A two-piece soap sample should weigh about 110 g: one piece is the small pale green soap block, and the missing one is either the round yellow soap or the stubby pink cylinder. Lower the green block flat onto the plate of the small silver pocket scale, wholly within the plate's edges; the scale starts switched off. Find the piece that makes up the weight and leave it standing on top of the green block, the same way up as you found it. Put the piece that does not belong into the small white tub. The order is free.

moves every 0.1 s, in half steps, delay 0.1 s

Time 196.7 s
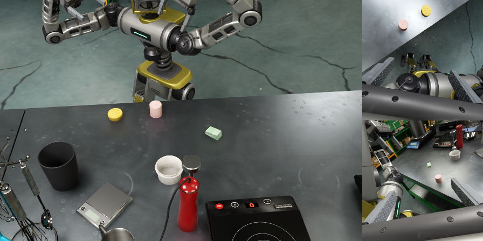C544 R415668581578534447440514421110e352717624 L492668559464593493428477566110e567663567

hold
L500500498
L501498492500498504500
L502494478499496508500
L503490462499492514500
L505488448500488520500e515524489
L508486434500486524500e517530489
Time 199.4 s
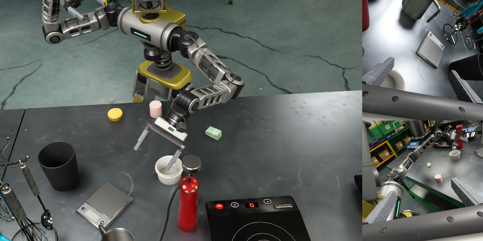C544 R415668581578534447440514421110e352717624 L474724435447563443415459533110e547714519

L426528475472512473500e446494475
L431520482474512478500e452494480
L441514487478510480500e459498486
L451508490479510484500e467494489
L463504493483508486500
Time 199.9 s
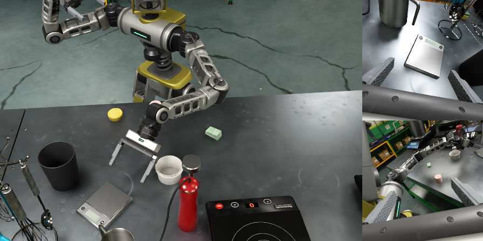C544 R415668581578534447440514421110e352717624 L455731429455559433413488548110e533713513

L474502496489506491500
L482500498492504495500
L494502499
hold
hold
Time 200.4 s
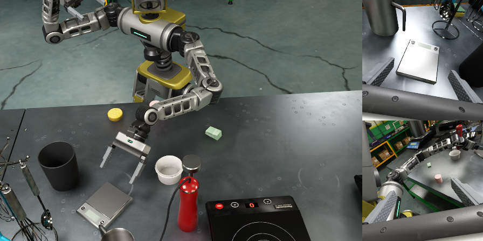C544 R415668581578534447440514421110e352717624 L449732428456556430415500553110e528713511

hold
L497506494500500498460
L491514485500500498460
L484528472502500500460
L479540462502500500481
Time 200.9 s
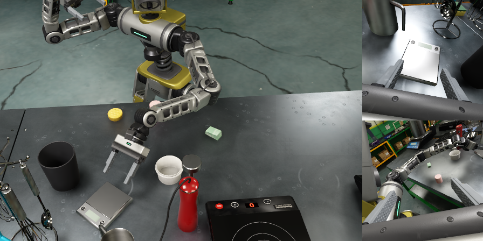C544 R415668582578534447440514421110e352717624 L447734426456556430415500553069e526713511

L479546462
L483544470
L490534481
L495522490
L498514496
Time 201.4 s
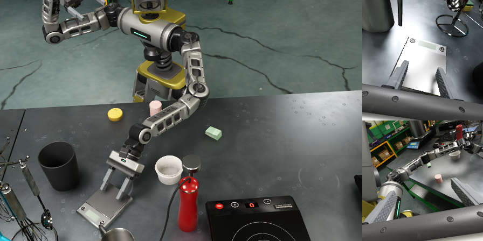C544 R415668581578534447440514421110e352717624 L443745418456557430415500553056e516717510

L500510500
L502508504500496500500
L501508506500492500500
L503508512502488498500
L504508518502482498500
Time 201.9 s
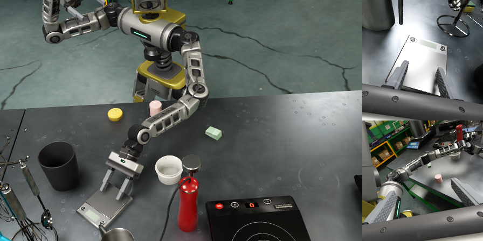C544 R415668582578534447440514421110e352717624 L443745418458555428413500550056e516718510

L506508521502478498500
L504508522502476498500
L504508522502476498500
L504508524500476500500
L504508522500476500500
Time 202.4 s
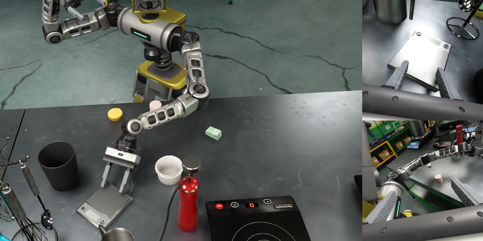C544 R415668582578534447440514421110e352717624 L444745424474556421405500532056e517718510

L504508520502478498500
L503506516502484498500
L503506510502488498500
hold
hold
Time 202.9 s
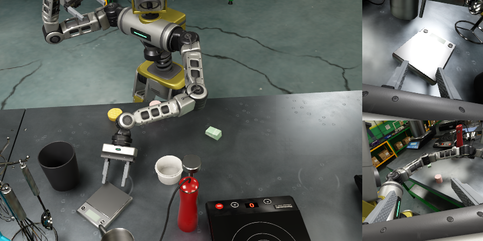C544 R415668582578534447440514421110e352717624 L445745428486556418402500517056e515719510

hold
L500498496500500498520
L499490492
L495484484500508500500e498484498
L492484479500518500500
L493490471500526500500
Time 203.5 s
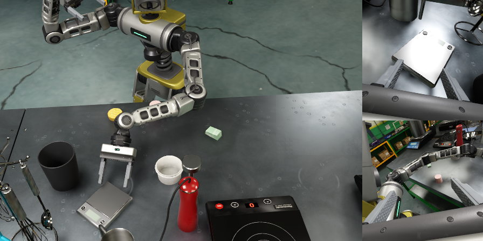C544 R415668581578534447440514421110e352717624 L444744426484556419402500519076e514717510

L489498467500532500500
L489498463500536502500
L489496467498536502500
L492498473498532502500
L494502479498526500500
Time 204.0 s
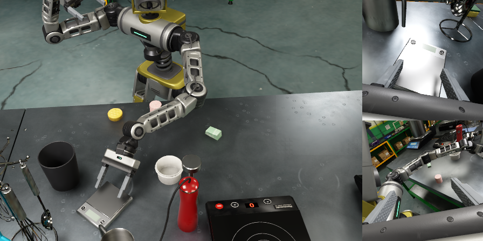C544 R415668581578534447440514421110e352717624 L441743418461556427411500547076e513716510

L497508484498516500500
L497512490498508500500
L498518496500504500500
L500518498
L500518500
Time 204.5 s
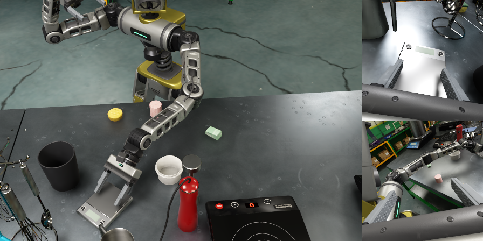C544 R415668581578534447440514421110e352717624 L440745414451555432419500558076e510717510

L500518502
hold
L502520498
hold
L502520500
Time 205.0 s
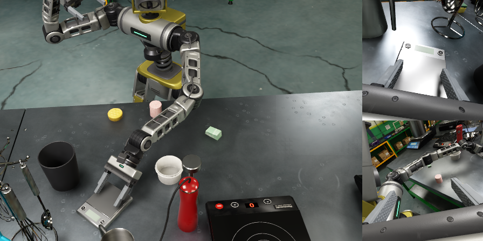C544 R415668582578534447440514421110e352717624 L440745414450553431419500559076e510718510

hold
L504520502504496496500
L505520507504492496500
L507520513504488496500
L509520517504482496500
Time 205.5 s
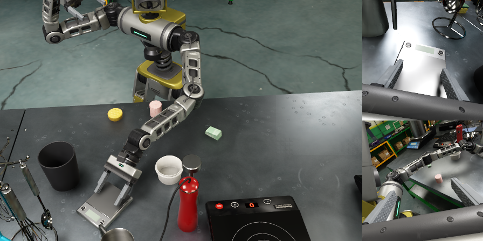C544 R415668582578534447440514421110e352717624 L441745415453553430417500556076e511718510

L508520519504478496500
L508520521504476496500
L510520521504476498500
L510520521504476498500
L510520519504476498500
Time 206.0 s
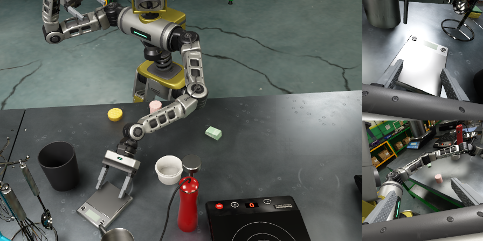C544 R415668582578534447440514421110e352717624 L442745420467553422408500539076e515718510

L508520519504476498500
L507520515504482498500
L503520508504488498500
hold
L502520502
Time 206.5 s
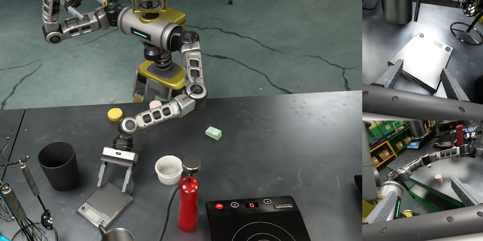C544 R415668582578534447440514421110e352717624 L443745424479553418403500524076e514719510

hold
hold
L502508498
L502496500504500498508
L504472504
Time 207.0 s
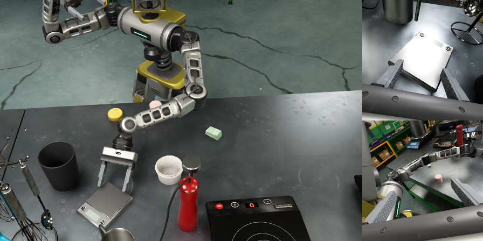C544 R415668582578534447440514421110e352717624 L444745424480554418403500524076e514719510

L505446510502502500500
L506446523502512498500
L509462535504524496500
L514470549504532496500
L517472560506536497500e571480512
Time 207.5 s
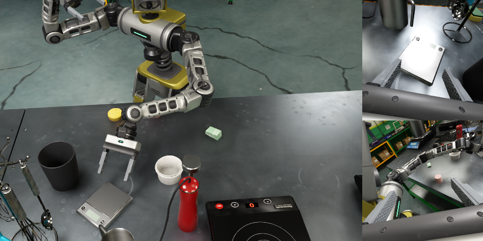C544 R415668581578534447440514421110e352717624 L445735430471557423407501536084e520714510

L518476566506538497500
L518478566506540497500
L518480568506540497500
L518480568508538497500
L520482570506538497500
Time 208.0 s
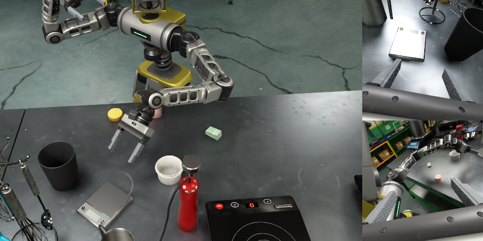C544 R415668581578534447440514421110e352717624 L451728450447562443427501568084e541710516

L521482574504538498500
L525484583502538504500
L526484589499538510500
L528486593497536514500
L530492595497536514500
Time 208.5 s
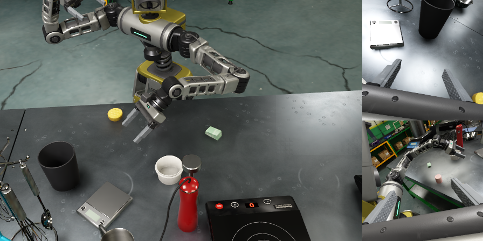C544 R415668581578534447440514421110e352717624 L457723470429560462452499588084e554709524

L532498595495538512500
L532502595495538512500
L536508592497536514500
L540514590497536514500e548486569
L543518584498528522500e547494579
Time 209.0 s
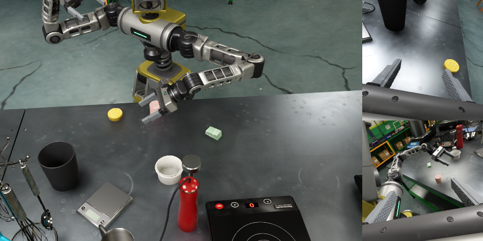C544 R415668581578534447440514421110e352717624 L466724495414550486483499599084e571705541

L545518580499520530500e546504588
L549522577499514534500e540518592
L550522573499514536500
L543522562499512532500
L536518551499510528500
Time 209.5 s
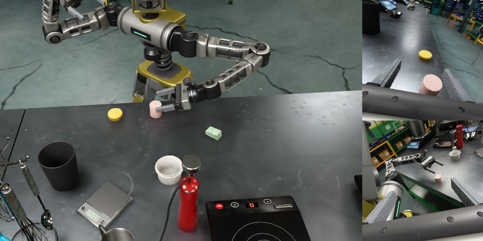C544 R415668582578534447440514421110e352717625 L479729517402520501501499600084e583709568

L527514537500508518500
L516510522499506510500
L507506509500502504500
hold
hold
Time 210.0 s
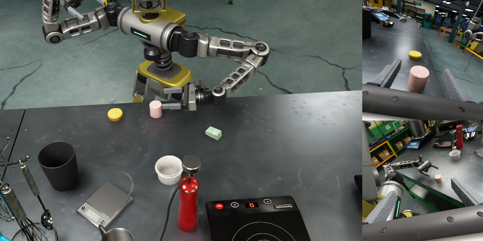C544 R415668581578534447440514421110e352717625 L483731523401510504504500600084e584713574

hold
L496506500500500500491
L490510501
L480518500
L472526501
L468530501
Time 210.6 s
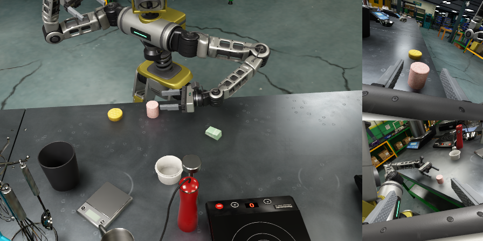C544 R415668581578534447440514421110e352717625 L479735523401510505505500600075e583714571

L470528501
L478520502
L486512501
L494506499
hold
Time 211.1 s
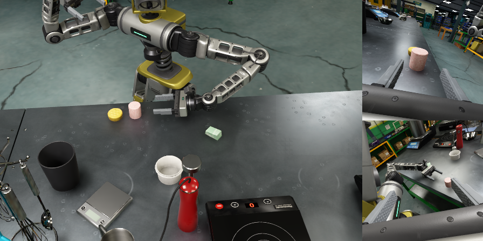C544 R415668581578534447440514421110e352717625 L474740523401510505505500600075e582715565

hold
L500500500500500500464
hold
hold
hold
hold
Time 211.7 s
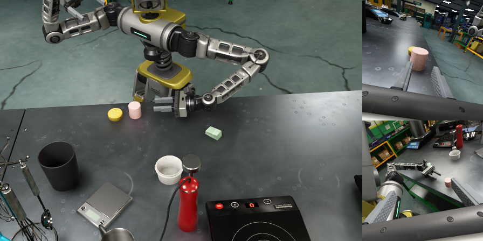C544 R415668581578534447440514421110e352717625 L474740523401510505505500600039e582715565

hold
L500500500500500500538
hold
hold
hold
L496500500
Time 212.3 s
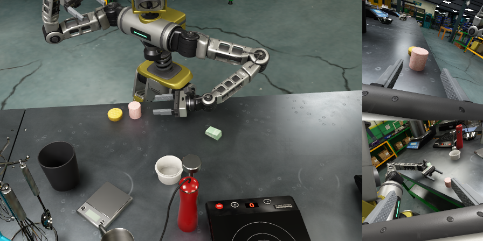C544 R415668581578534447440514421110e352717625 L474740523401510505505500600077e582715565

L488500499500498500500
L474500498500492500500
L456498496500488500500
L446498495500488500500
L444500495500490500500
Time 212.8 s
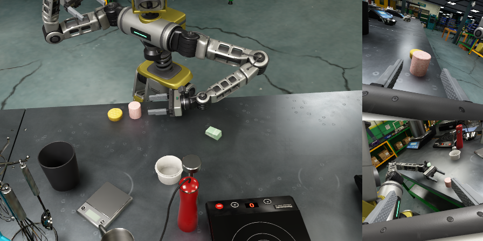C544 R415668582578534447440514421110e352717625 L467740522401510499499500600077e581716562

L446502497500494500500
L448502497
L456502498
L468502497
L484502499
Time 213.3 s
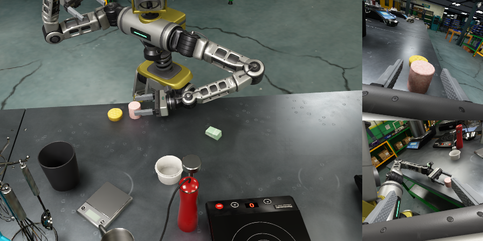C544 R415668581578534447440514421110e352717625 L454740522401510495495500600077e575717548

L494502499
hold
hold
L500500500500498500462
hold
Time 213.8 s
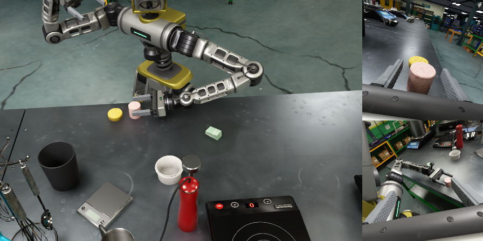C544 R415668581578534447440514421110e352717625 L452740521401510495495500600075e573718546

L500500502500500500500
hold
L500500500
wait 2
L500490500
L500478500
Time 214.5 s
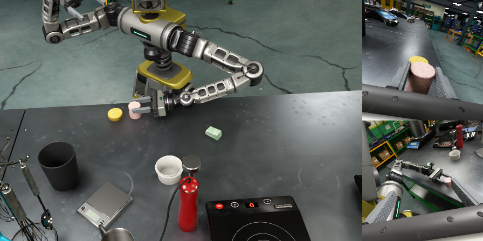C544 R415668581578534447440514421110e352717625 L452740521401511494494500600048e574718546

L500468496
L499466490
L498476476498496498500
L500488458494492495500
L500500434493486491500
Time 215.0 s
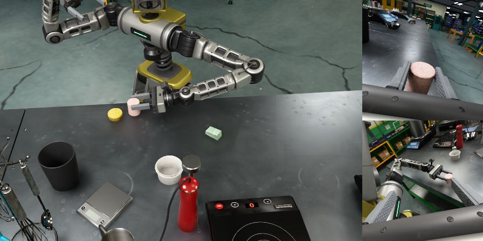C544 R415668581578534447440514421110e352717625 L452733516401512492492502600048e573713544

L498508413493484489500
L495510397491480489500
L496508389489478491500
L496502387489478491500
L494498387489478493500
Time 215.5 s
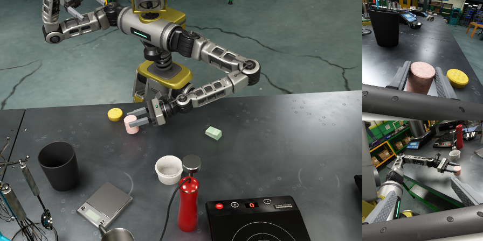C544 R415668581578534447440514421110e352717625 L451735492405519475477510597048e568709537

L494492393489478493500
L493490403490480495500
L492482407490480497500
L492480407492480497500
L489474401492478499500
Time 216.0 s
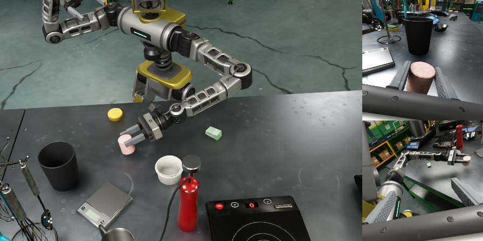C544 R415668581578534447440514421110e352717625 L449732462413521455459521589048e556705525

L485470394492476501500
L485470394492474501500
L486466392494472503500
L483466394495470508500
L483470396497468510500
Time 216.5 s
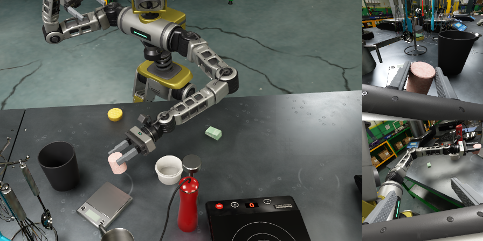C544 R415668581578534447440514421110e352717625 L445724436425516436440525576048e544704517

L487478402501468510500
L490484411503468510500
L493496423507468511500
L496512433511468513500
L499528444513468513500
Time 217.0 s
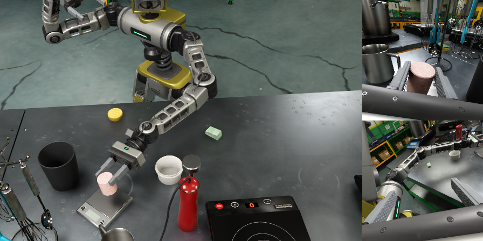C544 R415668581578534447440514421110e352717625 L442720412445512417419516556048e523706510

L500538452515470511500
L501540462515474509500
L502536472513480507500
L503526484510486505500
L503516490506492503500
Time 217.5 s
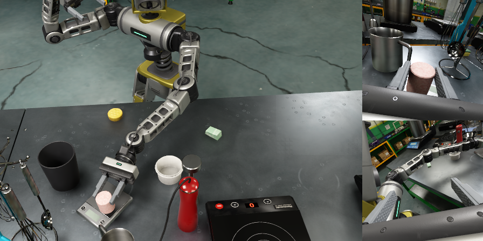C544 R415668581578534447440514421110e352717625 L442729402464519409407502537048e506709509

L500508496504496502500
hold
hold
hold
L499504494500500498500
L497508488
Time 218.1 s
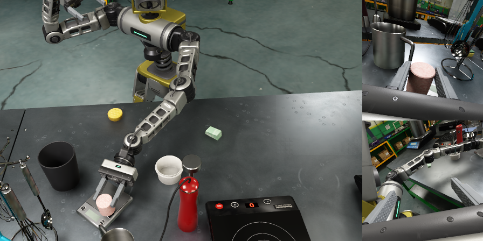C544 R415668581578534447440514421110e352717625 L442731401466520408406500535048e502710509

L493512487
L495512490
L499512494
L500512498
L500512500
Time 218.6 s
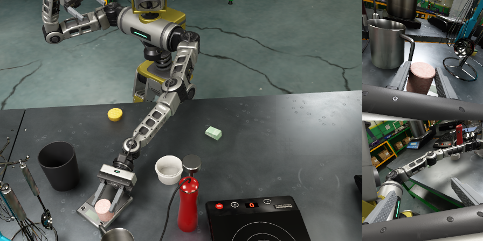C544 R415668581578534447440514421110e352717625 L441734398466521408406500535048e495712511

L498510500
L500508500
L500506500
L502498502
L502490504
